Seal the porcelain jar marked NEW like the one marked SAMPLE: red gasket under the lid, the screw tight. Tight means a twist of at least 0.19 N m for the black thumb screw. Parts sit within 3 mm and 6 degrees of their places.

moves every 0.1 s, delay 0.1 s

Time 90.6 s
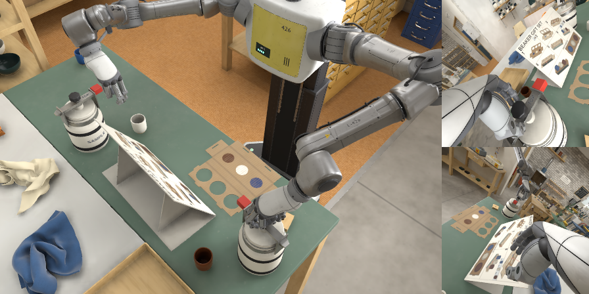C551 R418715482501600500562499422035t514526634i525577636m507576636r489543571e417702577 L532736381501600500595499530045t514480634i526418635m507418635r489457571e624645427

L500501504500473500500e508509498
L501502503500465501500e514526492
L502501500499458501500e506527489
L501500500499452501500
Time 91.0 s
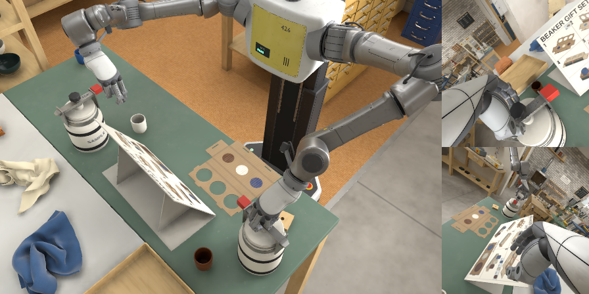C551 R418715482501600500562499422035t514526634i525577636m507576636r489543571e417702577 L532736381501600501572499570045t514480634i526418635m507418635r489457571e629653425

L499500501499447501500
L498501502499444500500e452493491
L498501502500443499500
L500500502500443498500e438489496
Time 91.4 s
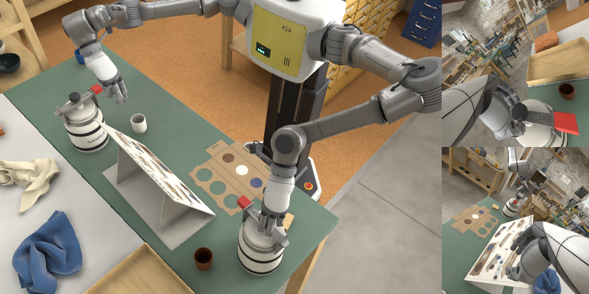C551 R418716482501600500562500422035t514526634i525577636m507576636r489543571e417703577 L532736381498600500490499600045t514480634i526418635m507418635r489457571e613652421

L501501502500444498500
L501500502500444498500
L501501502501444498500m500501500e443503501
L500500502501450498500i500503500m500504500
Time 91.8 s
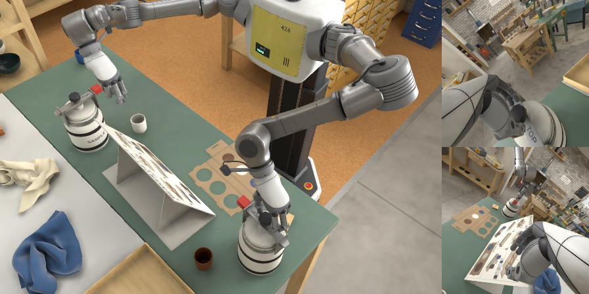C551 R418715482501600500562500422035t514526634i525577636m507576636r489543571e417702577 L532736381499600500420499560046t513481634i526418635m507418635r489457571e591651421

L499500502501459499500i500504500m500505500
L500501502501472499500i500504500m500505500
L501501502501484499500i500504500m500505500
L502501502501492500500i500504500m500505500
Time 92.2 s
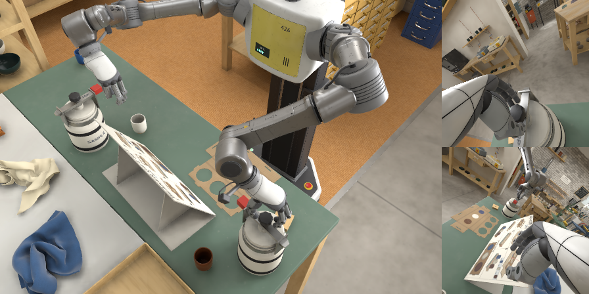C551 R418716482501600500562499422035t514526634i525577636m507576636r489543571e417702577 L532736381500600500402500521041t514480634i526423635m507424635r489457571e581654421

L502500502500497500500i500504500m500505500
Li500504500m500501499
L500501501i500504500m500500499
Li500504500
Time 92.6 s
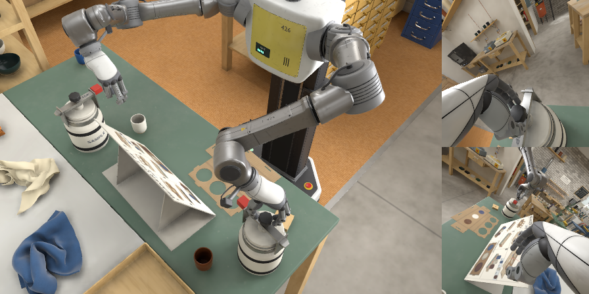C551 R418715482501600500562499422035t514526634i525577636m507576636r489543571e417702577 L532736381500600500401500517036t514480634i526428635m507427635r489457571e581654421

Lt500497500i499500500m500501500
Lt501492499i499502499m500504499r500500499
Lt501487498i499505498m500506498r500500497
Lt501483497i499508498m500508497r500500497
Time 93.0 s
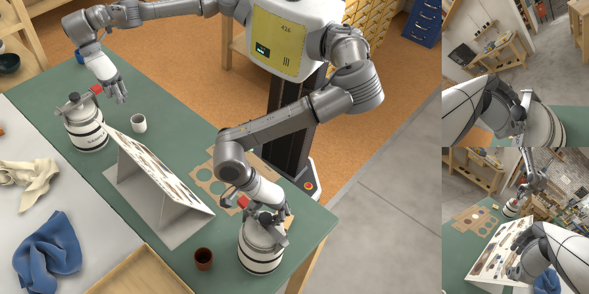C551 R418715482501600500562499422035t514526634i525577636m507576636r489543571e417702577 L532736381500600500401500517033t514477634i526428635m507427635r489456570e581654421

L501500501500509500500t501484497r500500497
L501500500500522500500t501484496i499509498m499509497r500500497
L502501500500537500500t501485497r500500497e520492500
L502501499500549501500t501484497r500499497
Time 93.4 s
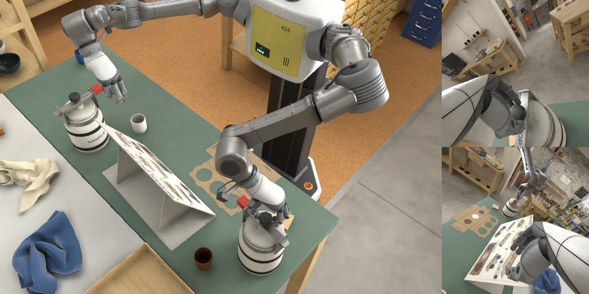C551 R418716482501600500562499422035t514526634i525577636m507576636r489543571e417702577 L532736381500600500416500554031t514476634i526429635m506428635r489456565e586652421

L501500500500555501500t501484496r500499497
L501501500500557501500t501483496r500499497e548498500
L501501500500557501500t501483496r500499497
L502500501500557501500t501483496
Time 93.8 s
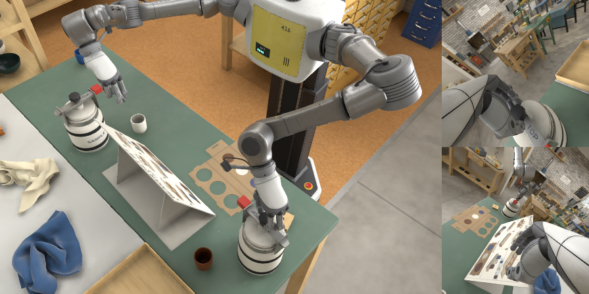C551 R418715482501600500562499422035t514526634i525577636m507576636r489543571e417702577 L531736381500600501474500597031t514477634i526430635m506429635r489455562e606651421

L502501501500557501500t501483496r500499499e554509505
L502501501500557502500t500483496r500499499
L502501501501554502500t500483497m501508498
L502501500501550501500t500483496e524501507
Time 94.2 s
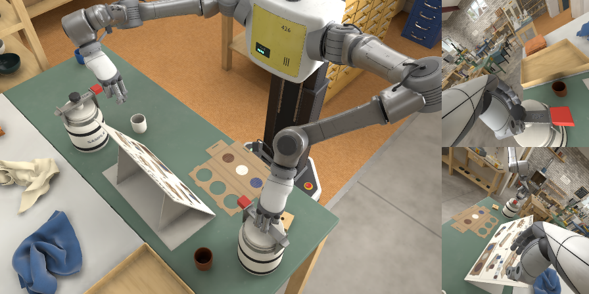C551 R418715482501600500562499422035t514526634i525577636m507576636r489543571e417702577 L531736381501600501554499584031t514477634i526430635m506428635r489454560e627655423

L502501500500546501500t500483496i498507498
L502500499500540502500t500483496
L503501499501534501500t500483496e497503498
L502501498500532501500t500484496e498516493
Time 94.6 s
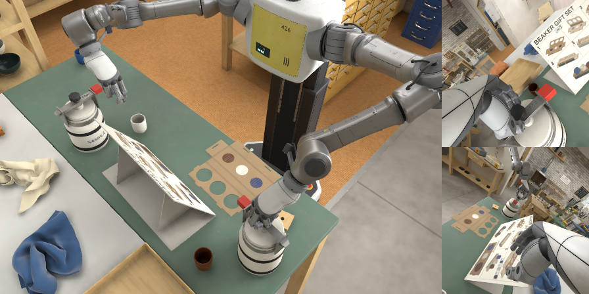C551 R418716482501600500562499422035t514526634i525577636m507576636r489543571e417702577 L531736382501600500592499539031t514476634i526429635m507428635r489454560e630654425

L502501498500534500500t500484497e499531488
L503501499501538500500t500484497
L503501499502542500500t500484497m499509497
L502501499502548500500t500485497i498510498
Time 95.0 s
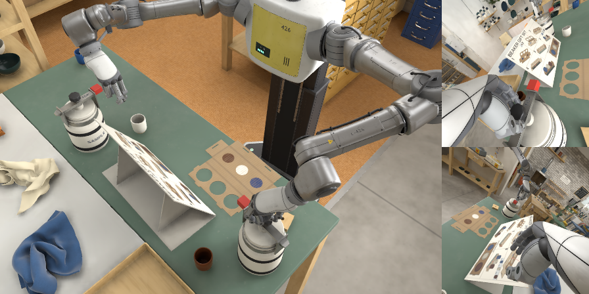C551 R418715482501600500562499422035t514526634i525577636m507576636r489543571e417702577 L531736382501600500599499484031t514475634i526428635m507427636r489454560e627665420

L502501499501554500500t500486497
L502501500501557500500t500486497
L502502500501557500500t499486497m500511496e437519487
L502502500501557499500t499486497
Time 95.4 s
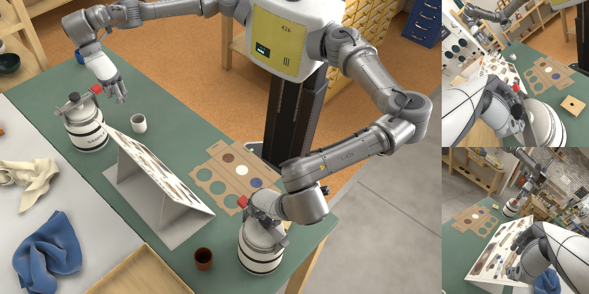C551 R418715482501600500562499422035t514526634i525577636m507576636r489543571e417703577 L531736382499600500556500417031t514475634i526428636m506427636r489454560e609675414

L502502500501558499500t499486497e432511498
L502502500500557499500t499486497
L502501500499557498500t499486497i499510497e446500505
L502502500499557498500t499486497e452485509
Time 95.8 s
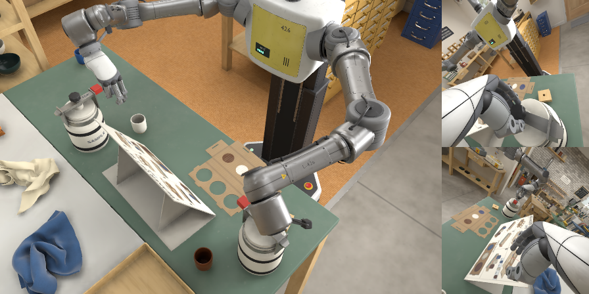C551 R418715482501600500562499422035t514526634i525577636m507576636r489543571e417702577 L532736382499600500465500406031t514475634i526428635m506427636r489454560e587677414

L502501500500557498500t499486496e463478511
L502501500500549499500t499485496m500510496e478482508
L502501499500539499500t499488497i499507498m500508497
L501501500499524499500t500495499i500502499m500503499
